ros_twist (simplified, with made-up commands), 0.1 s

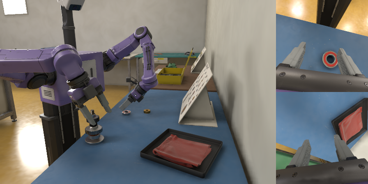R 530 -294 198, 25 33 -91, 24 89 39, 58. L 301 127 67, -65 -29 -71, -40 92 0, 77. Base. Camera 1025 -782 466, -55 79 -27, 83 56 -2

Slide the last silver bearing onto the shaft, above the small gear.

right_twist: {linear: {x: 0.000, y: 0.000, z: 0.000}, angular: {x: 0.00, y: 0.00, z: 0.00}}
right_gripper: {position: 0.058}
left_twist: {linear: {x: -0.025, y: 0.062, z: -0.031}, angular: {x: 0.00, y: 0.00, z: 0.00}}
left_gripper: {position: 0.077}
cmd_vel: {linear: {x: 0.000, y: 0.000}, angular: {z: 0.00}}
